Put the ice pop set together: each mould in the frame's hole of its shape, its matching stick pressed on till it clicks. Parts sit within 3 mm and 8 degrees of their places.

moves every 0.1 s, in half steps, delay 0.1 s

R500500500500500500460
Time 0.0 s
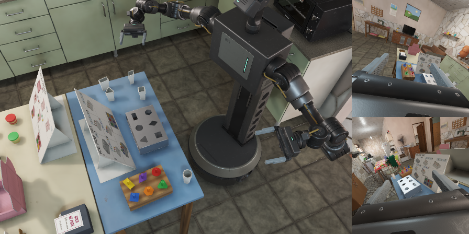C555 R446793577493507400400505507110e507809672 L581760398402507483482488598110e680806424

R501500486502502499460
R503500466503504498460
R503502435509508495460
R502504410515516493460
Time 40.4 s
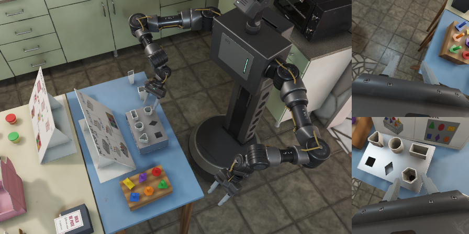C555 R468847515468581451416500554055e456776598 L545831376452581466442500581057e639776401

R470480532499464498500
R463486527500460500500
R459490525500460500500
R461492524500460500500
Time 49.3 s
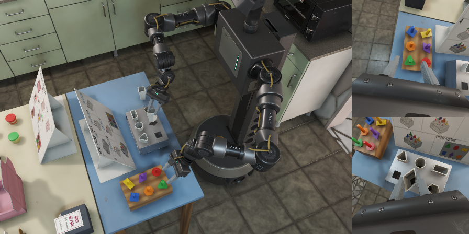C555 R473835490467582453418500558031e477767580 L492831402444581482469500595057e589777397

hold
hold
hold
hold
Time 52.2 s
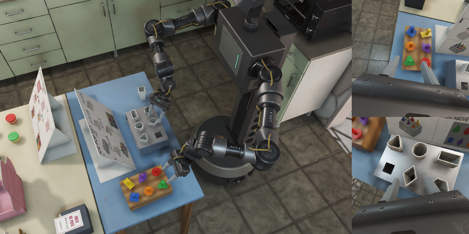C555 R475848495467582453418499557059e475775586 L492831402444581482469500595057e589776397

R430484558500464500500
R428496574502458499500
R439498588499456498500
R458498597499456498500
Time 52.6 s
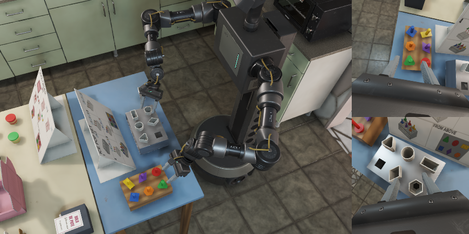C555 R462845510481582446405499532059e471774608 L492831402444581482469500595057e589776397

R470500605499458498500
R479500608500456500500
R483500611500456500500
R487500610500456500500
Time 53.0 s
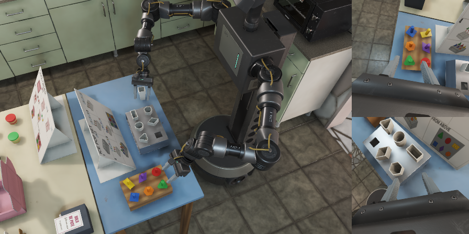C555 R457845531498582443400500503059e473772629 L492831402444581482469500595057e589776397

R489500609499458498500
R491504601501464497500
R493508588502470499500e511482545
R496510559500482500500
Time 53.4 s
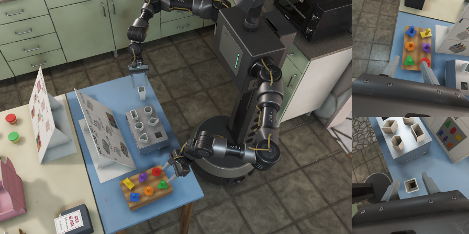C555 R455846551513582444402500478059e476770642 L492831402444581482469500595057e589776397

R498512532500490500500
R502510511
hold
hold
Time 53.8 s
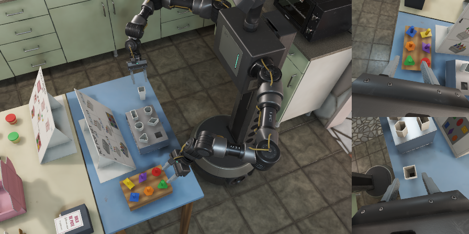C555 R455847555515582445403500474059e476770644 L492831402444581482469500595057e589776397

R500500500
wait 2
R503514489500502500500
R505530478
R509542472500502500500
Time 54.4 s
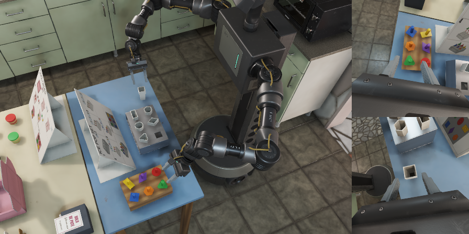C555 R455850553515582445403500475059e476771642 L492831402444581482469500595057e589776397

R507542473
R507536477
R504524484
R502512492
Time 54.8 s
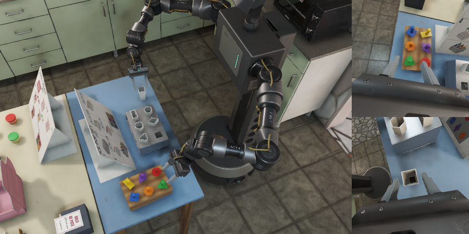C555 R457857548515582445403500475059e475776638 L492831402444581482469500595057e589776397

hold
hold
hold
R500498500500500500468
hold
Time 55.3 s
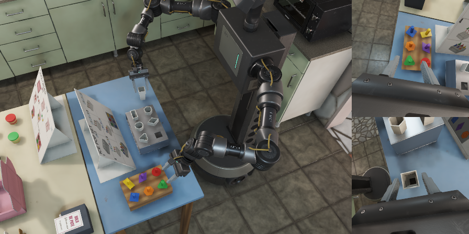C555 R457858548514582444403500475057e475776638 L492831402444581482469500595057e589776397

hold
hold
hold
hold
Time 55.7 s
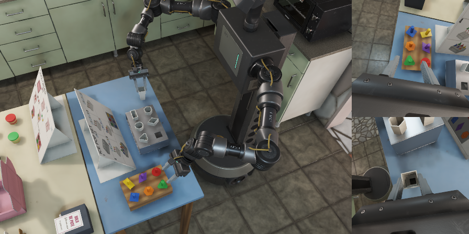C555 R457858548514582445403500475038e475776638 L492831402444581482469500595057e589776397

R500488500
R500468500
R502436496
R503410489500498500500
R505394474500496500500
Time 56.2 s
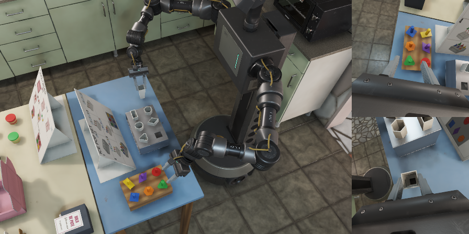C555 R457847547514582444403500475038e475770639 L492831402444581482469500595057e589776397

R509396457502494499500
R511410433
R514434410500496500500
R516460395500496500500e487474408
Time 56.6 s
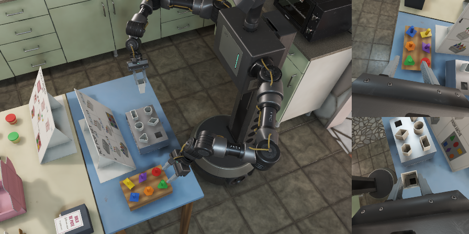C555 R459829536516582445404500472038e473761630 L492831402444581482469500595057e589776397

R518482386500494500500e489482397
R519494384
R522500382498496501500
R526498384498496501500
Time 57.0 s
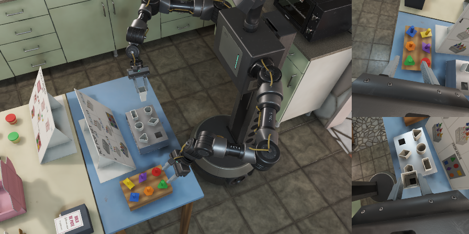C555 R462827513518582446405501469038e472759609 L492831402444581482469500595057e589776397

R528500387498496501500
R534500389500496500500
R541500389500496500500
R551502395501496502500
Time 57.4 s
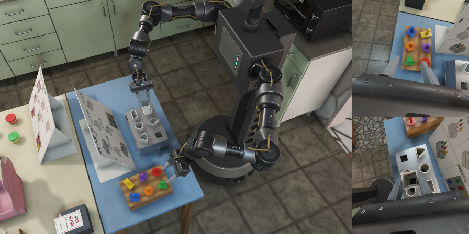C555 R469827491520582447406501466038e475759587 L492831402444581482469500595057e589776397

R562506402499496503500
R564516420498496501500
R553532440
R532540464
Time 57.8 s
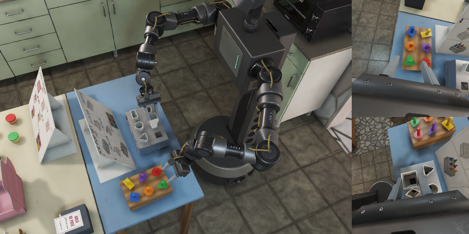C555 R479829475521582447407500464038e481762572 L492831402444581482469500595057e589776397

R514536485
R504522495
hold
hold
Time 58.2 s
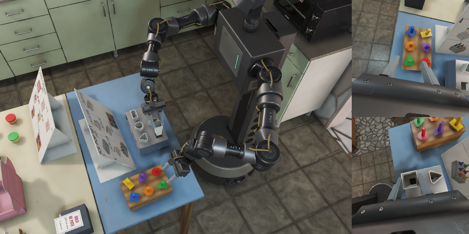C555 R482836472521582447407500464038e481766569 L492831402444581482469500595057e589776397

hold
hold
hold
R498520501500498500500
R499540503
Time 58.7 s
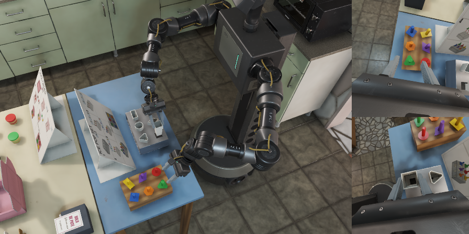C555 R482836472521582447407500463038e482766569 L492831402444581482469500595057e589776397

R501556502500498500500
R500560500
R500562500
R501560502
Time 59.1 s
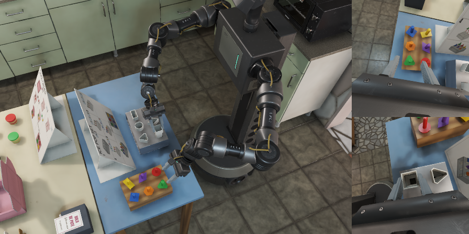C555 R482848472522582447407500462038e482773568 L492831402444581482469500595057e589776397

R500544500
R498530501
R500514500
hold
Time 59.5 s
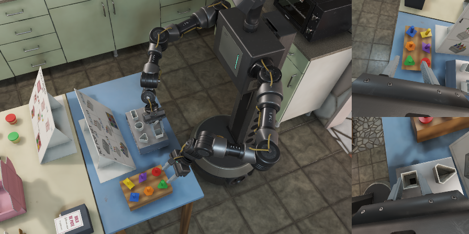C555 R482855472522582447407500463038e483778567 L492831402444581482469500595057e589776397

hold
hold
R501502502500500500514 L500500500500500500478
hold
hold
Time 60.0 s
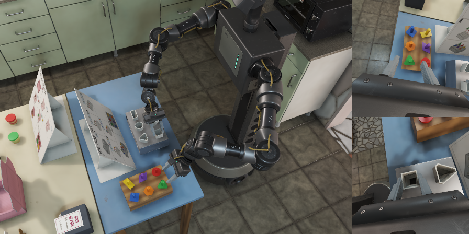C555 R482855472521582447407500463049e483778567 L492831402444581482469500595047e589776397

R500500500
R497490507
R492472519
R483454538500504500500
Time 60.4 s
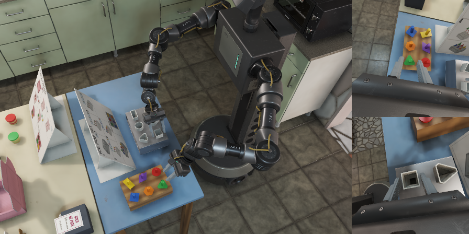C555 R482854473521582447407500463052e482777569 L492831402444581482469500595035e589776397

R475444559500514500500
R469448580500524500500
R465458589500532500500
R463472597500538500500
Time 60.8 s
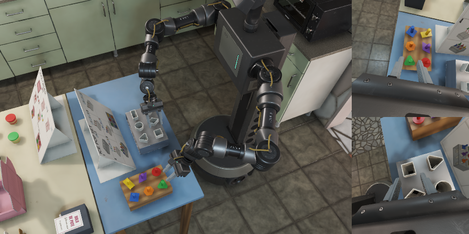C555 R476843487513582444403499476052e475771586 L492831402444581482469500595035e589776397

R461480598500540500500
R459484599499540498500
R459486599499540498500
R460488601500540500500
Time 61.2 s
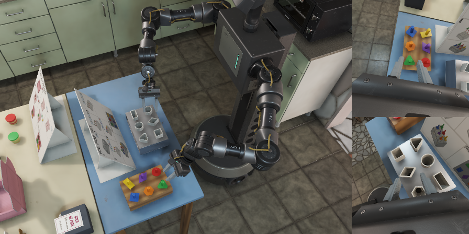C555 R469840504500582442400500500052e471770607 L492831402444581482469500595035e589776397

R462488600500540500500
R460488601500540500500 L507508503500502500500
R461488603500540500500e508482586 L514524508500504500500
R461488603500540500500e510482583 L519540512501506497500
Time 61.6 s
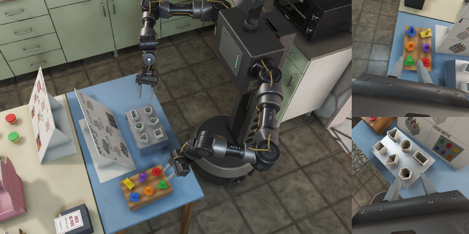C555 R461838524484581444404500527052e472769625 L493832403444581482470500595035e591777397

R463488602500540500500 L518550510501508497500
R460488601500540500500 L511548507501508497500
R460490604500540500500 L502536503
R461488603500540500500 L496518500
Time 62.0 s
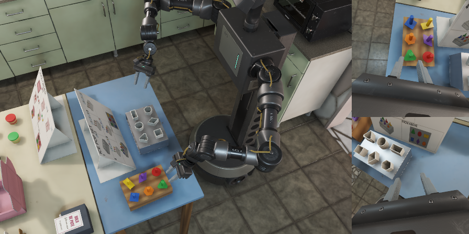C555 R453835546468581451417500555052e475766641 L495842405445582486475500597035e593780397

R461490603500540500500
R462488604502540499500 L500502500
R462488604502540499500e528482558
R467488592500532500500e529482555
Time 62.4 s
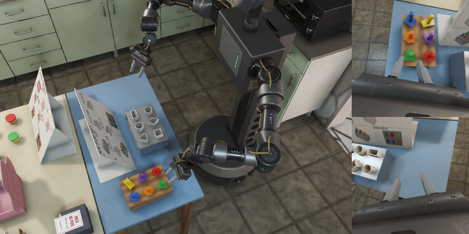C555 R446833564457581460432500573052e480764653 L495843405445582486475500597035e592781397

R476492573500520500500
R484496547500510500500
R492496521
hold
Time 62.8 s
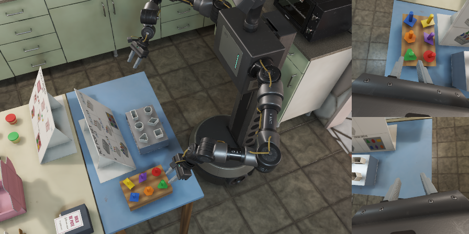C555 R442832577453581466442501581052e484763661 L495843405445582486475500597035e592781397

hold
hold
hold
hold
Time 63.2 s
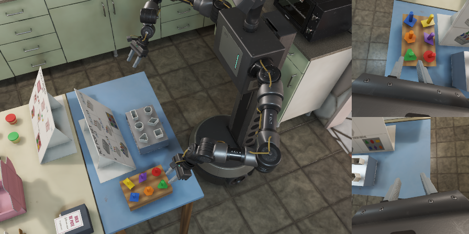C555 R442831577453581466442500581052e484763660 L495843404445582486475500597035e592781397

L487518498
L475536494
L465552493
L463552492
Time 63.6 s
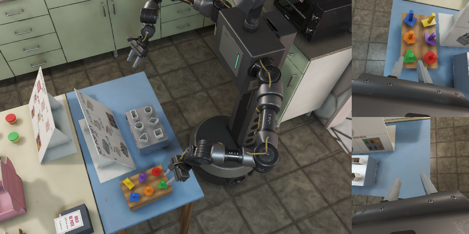C555 R442831577453581466442500581052e484763660 L490850403445582486475500597035e589784399

L471544494
L481528495
L490514499
L497504499
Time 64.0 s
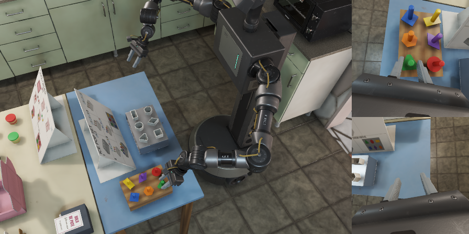C555 R442831577453581466442500581052e484763660 L487855403445582486475500597035e585787400

hold
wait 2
L500500500501500502471
hold
hold
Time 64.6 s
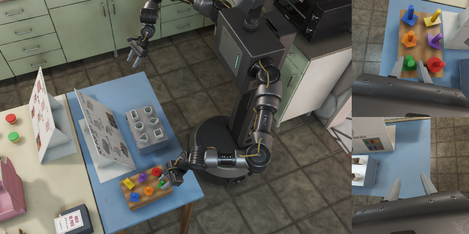C555 R442831577453581466442500581052e484763660 L486855403444582486475500597018e585788400

L500498500
hold
hold
L500496500
L500482500e501486497
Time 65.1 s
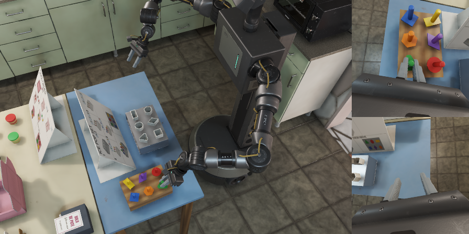C555 R442831577453581466442500581052e484763660 L486855403444582486475500597013e585787400

L500462500e500474496
L500436500
L502418503
L497400511499502498500
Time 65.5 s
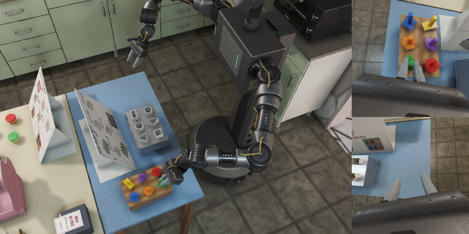C555 R442831577453581466442500581052e484763660 L486847403444582486475500597013e586782399

L493396523499504498500
L480408549500506500500
L469430577500506500500
L461456598500506500500
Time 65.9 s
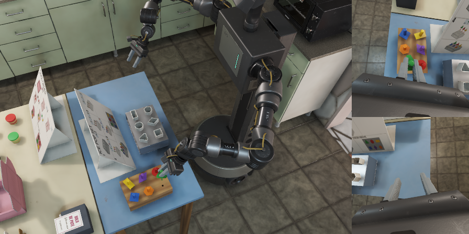C555 R442831577453581466442500581052e484763660 L484828409443581487478500598013e580774400

L457476607499506498500e421484529
L457494610501506497500e421476531
L457502610502508499500e424478536
L457506610500508500500e421476540
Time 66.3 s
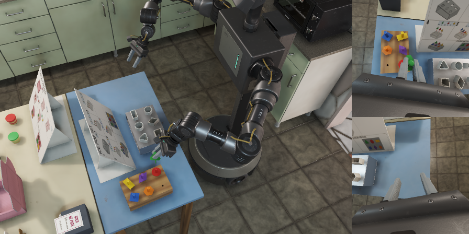C555 R442831577453581466442500581052e484763660 L476824429444582490482500598013e565770406

L459508611500508500500e420478546
L458510609500506500500e419486551
L459508606500506500500e422496556
L463512594500506500500e431504553
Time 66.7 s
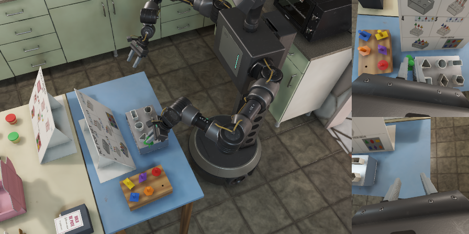C555 R442831577453581466442500581052e484763660 L468826451443582492486500599013e549768416

L472514578e445506545
L482512551
L490512530
L496508512
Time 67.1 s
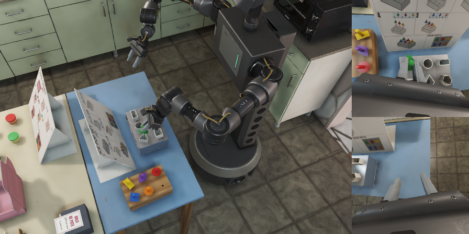C555 R442832577453581466442500581052e484763660 L462828465443582493488500599013e541769423

L499504503
hold
hold
hold
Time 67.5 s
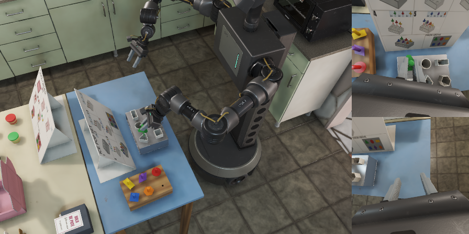C555 R442831577453581466442500581052e484763660 L462829465443582493489500599013e541769424

L500518500
L498536501
L500554500
L500558500
L500560500
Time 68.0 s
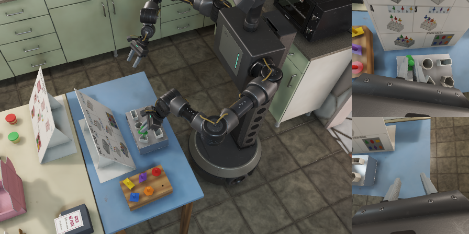C555 R442831577453581466442500581052e484763660 L462838465443582493489500599013e541775424

L500554500
L500540500
L502532499
L500522500
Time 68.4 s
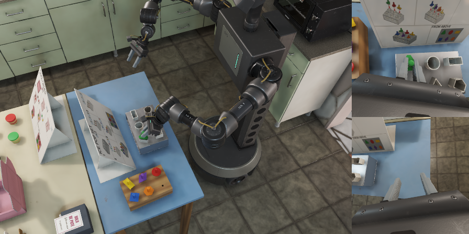C555 R442831577453581466442500581052e484763660 L462846465443582493489500599013e542781424

L500518500
L503518501
L502524499
hold
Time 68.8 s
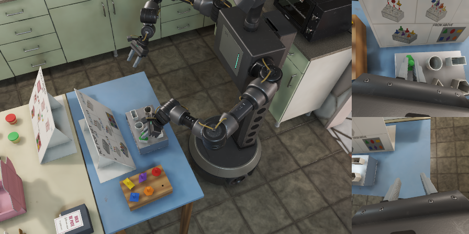C555 R442831577452581466442500581052e484763660 L462848465442581493488500599013e543782424

L502520499501502497500
L502512499
L502502499
L502500499
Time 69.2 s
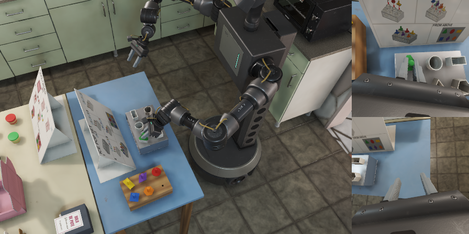C555 R442832577453581466442500581052e484763660 L462848465442581494489500599013e543782423

hold
hold
L502500499499500498522
hold
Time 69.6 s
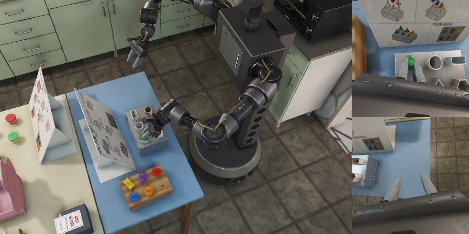C555 R442831577453581466442500581052e484763660 L462848465442582494489500599013e543782424

hold
L500498500
L501494502
L511482503
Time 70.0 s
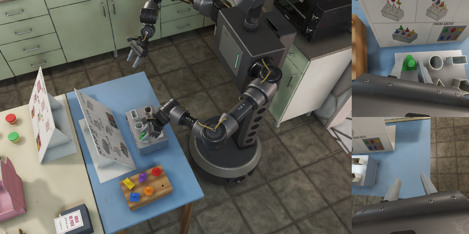C555 R442831577453581466442500581052e484763660 L462848465443582494489500599035e542782424

L523466503
L537454499
L544454492
L554466470500502500500
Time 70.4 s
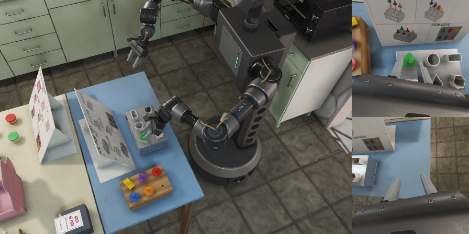C555 R442831577453581466442500581052e484763660 L468840465443582494489500599035e545777421

L561482442
L560496417502504499500
L552500404502504499500e595492436
L544500394499504498500e597492440
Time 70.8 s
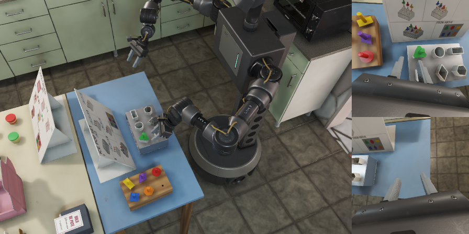C555 R442831577453581466442500581052e484763660 L479838451443582495491500600035e560776409

L538498396499504498500
L532500394500504500500
L529506396500504500500
L523514407500504500500
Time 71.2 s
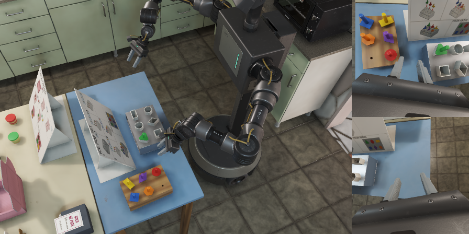C555 R442831577453581466442500581052e484763660 L486838431443582496494500600035e577775401

L515518428
L506522456
L499518479
L497512495
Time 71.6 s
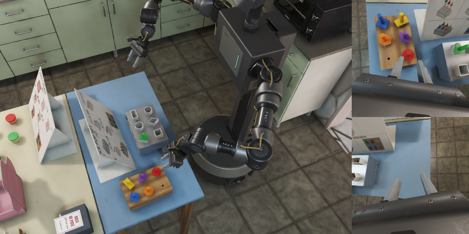C555 R442831577453581466442500581052e484763660 L488842420443582497495500600035e584777399

hold
hold
hold
hold
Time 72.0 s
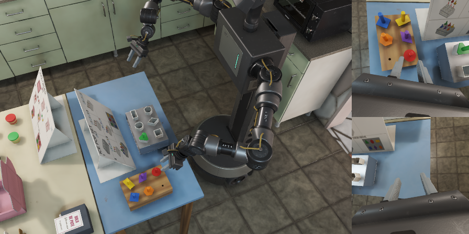C555 R442831577453581466442500581052e484763660 L487843420443582497495500600035e584778399

L500500500
hold
L493510500
L481526500500502500500
L469544500
L462554499
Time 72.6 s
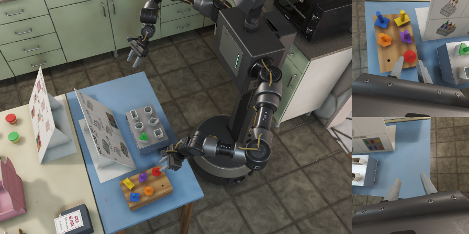C555 R442831577453581466442500581052e484763660 L483848420443582498496500600035e581780400

L465550500
L474538499
L486522499
hold
